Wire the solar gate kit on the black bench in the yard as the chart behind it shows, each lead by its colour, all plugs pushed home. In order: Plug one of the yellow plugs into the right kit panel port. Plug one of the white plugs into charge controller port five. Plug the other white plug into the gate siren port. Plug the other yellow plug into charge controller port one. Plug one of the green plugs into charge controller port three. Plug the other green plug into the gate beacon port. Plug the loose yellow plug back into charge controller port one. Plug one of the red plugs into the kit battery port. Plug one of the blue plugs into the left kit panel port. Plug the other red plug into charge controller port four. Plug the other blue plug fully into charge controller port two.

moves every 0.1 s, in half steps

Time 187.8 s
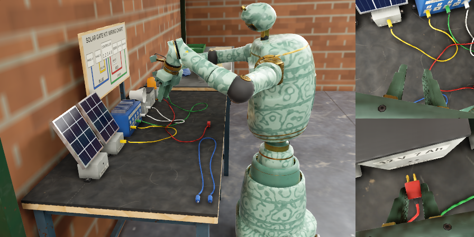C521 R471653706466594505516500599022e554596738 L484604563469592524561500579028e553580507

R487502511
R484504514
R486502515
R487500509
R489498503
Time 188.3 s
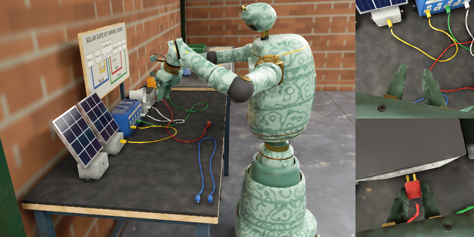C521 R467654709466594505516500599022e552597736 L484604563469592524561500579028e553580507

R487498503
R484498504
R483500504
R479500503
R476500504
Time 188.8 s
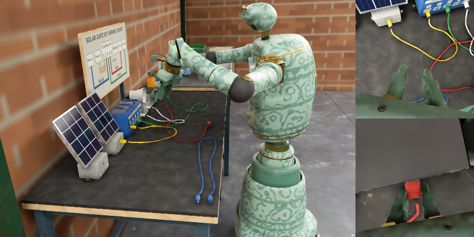C521 R464654710467594505516500599022e550597732 L484604563469592524561500579028e553580507

R474500506
hold
hold
hold
R491500502
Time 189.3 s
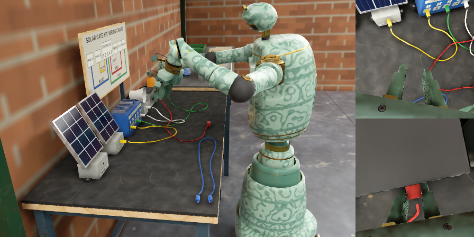C521 R464654710468595505516500599022e549597731 L484604563468592524561500579028e553580507

R502500500
R504500499
hold
hold
hold
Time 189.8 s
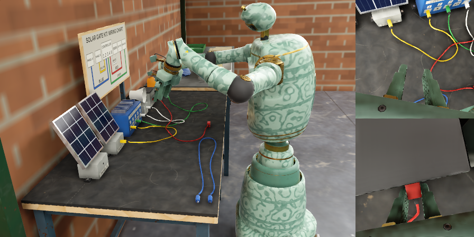C521 R464654710466594505516500599022e550597733 L483604563469592524561500580028e553580507

R502498499500500500512
hold
hold
hold
hold
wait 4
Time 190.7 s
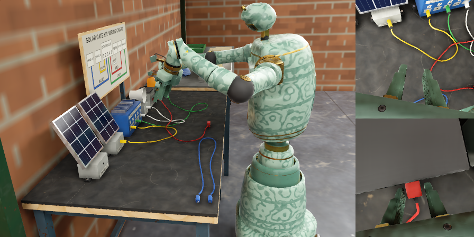C521 R464654710466594505516500599034e551597733 L484604563469592524561500579028e553580507

R503466503
R509434504500498500500
R531416516500492500500
R557418527500484502500
R573422537500480502500
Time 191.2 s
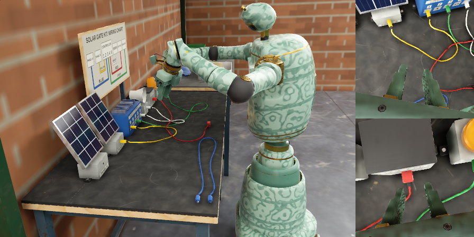C521 R472637714464593503508500600034e556591742 L484604563469592524561500579028e553580507

R582430542500476502500
R584432542500476500500
R586434543500476500500
R586432543500476500500
R586434543500474500500
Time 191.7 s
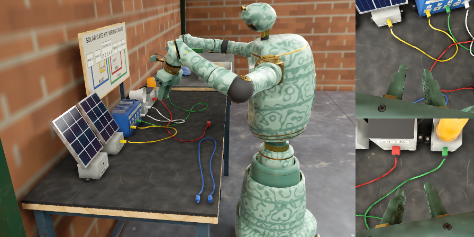C521 R494619726463593495487500599034e576584759 L484604563469592524561500579028e553580507

R584434544500474502500
R582436542498476501500
R575442536498480500500
R562452530500482500500
R537472518
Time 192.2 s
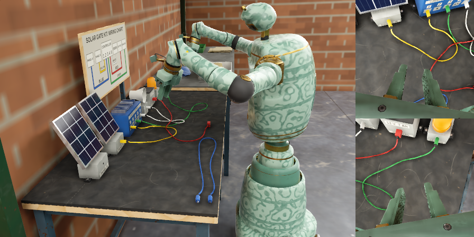C521 R512604735462592488469499595034e595580767 L484604563469592524561500579028e553580507

R513490507500496498500
hold
hold
B500499500
B500491500
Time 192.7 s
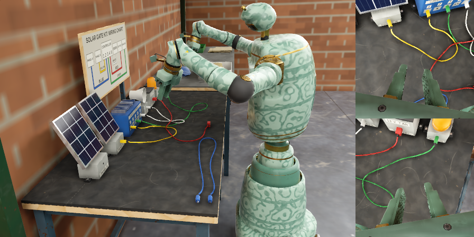C521 R513604736463592488468500595034e596579768 L484604563469592524561500579028e553580507

B499479500
B499470500
B499469500
B499475500
R500498494
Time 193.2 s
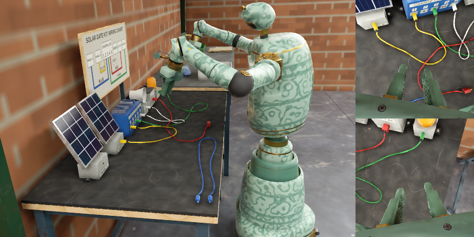C521 R516604750463592488468500595034e599579780 L486604577469592523561500579028e555580520

hold
hold
hold
hold
hold
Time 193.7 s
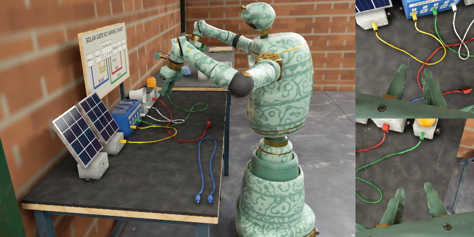C521 R516604749463592488468500595034e599579781 L486604577469592524561500579028e555580521

hold
hold
hold
L503500495500496500500
L513510466500482500500
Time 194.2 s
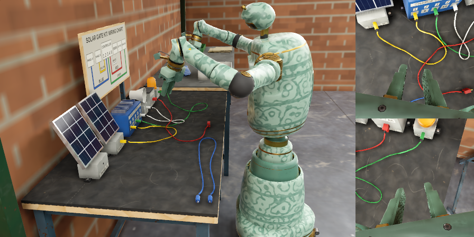C521 R516604749463592488468500595034e599579781 L487604575468592523559500581028e556580521

L524524432500464500500
L533532405500450498500
L537538390500440498500
L540540384500436498500
L540540384499436498500
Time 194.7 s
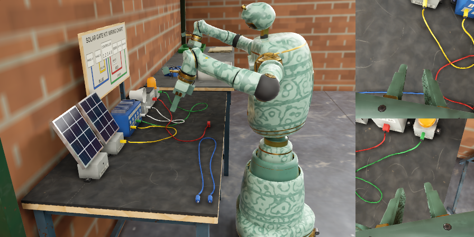C521 R516604749463592488468500595034e599579781 L496614549462592505512500599028e575581511

L540540384499436498500
L538542382500434498500
L538542382500436498500
L539540380500436498500e551496494
L538540382500436498500e542500496
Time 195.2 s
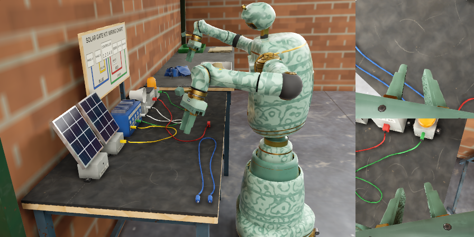C521 R516604749463592488468500595034e599579781 L506625517467593484455500589028e593579508

L538542382500434498500
L538542382500434498500
L538542382502436499500
L538540382502436499500
L538542384500436498500
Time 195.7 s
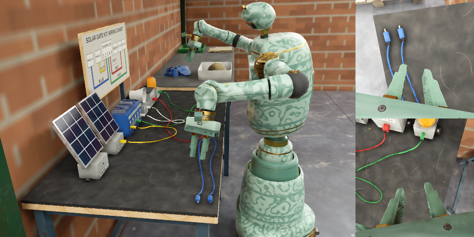C521 R516604749463592488468500595034e599579781 L516636486483594470412500548028e598578508

L536546392500440498500
L533552403500446500500
L529554427500460500500
L521548450500474500500
L511528474500488500500
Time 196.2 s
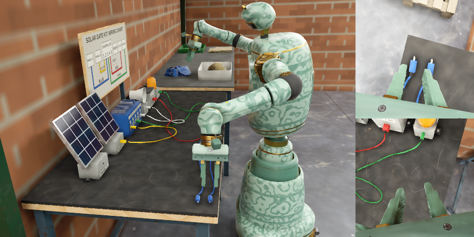C521 R516604749463592488468500595034e599579781 L524649465496594466401500512028e593579508

L501510494
hold
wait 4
L500500502
hold
L500500500
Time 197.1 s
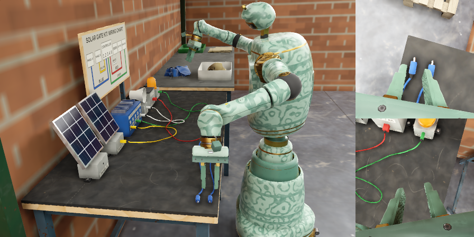C521 R516604749463592488468500595034e599579781 L524649465496594466401500512028e592579508

hold
hold
L502516500500496500500
L502532500500494500500
L500538498
L500534498
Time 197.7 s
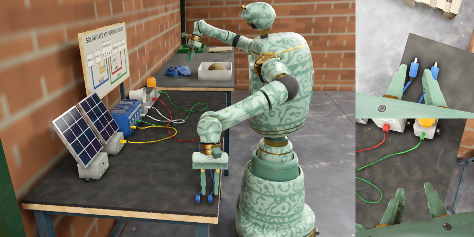C521 R516604749463592488468500595034e599579781 L524656465497594466400500509028e590580508

L502528500
L502522500
L500512500
L500504500
hold
hold
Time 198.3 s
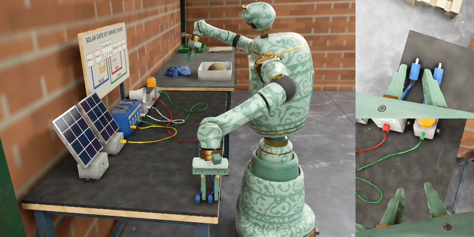C521 R516604749463592488468500595034e599579781 L524660465497594466400500510028e588581508

L500500500500500500472
hold
hold
hold
L501484502
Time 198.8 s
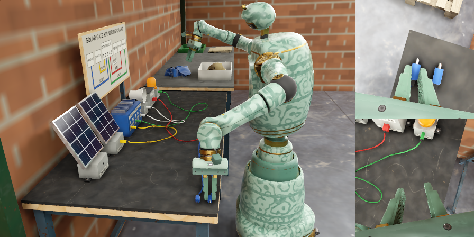C521 R516604749463592488468500595034e599579781 L524660465497594466400500510013e588581508

L502456507e521498497
L494434523500508500500
L475426547500522500500
L455434571500538500500
L440452590500554500500
